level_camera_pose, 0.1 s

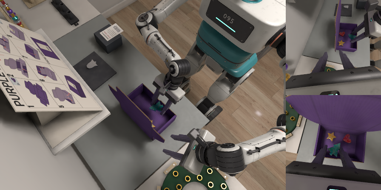R 66 868 332, -25 94 -23, -69 -1 73, 52. L 100 750 140, -46 84 29, 51 -2 86, 50. Base. Camera 1767, 0 91 41, 100 0 0
R517717333475594477431499573052 L525688285454584529551498586050 B500500500

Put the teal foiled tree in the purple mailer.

R516730330475594476432500573050 L525687285
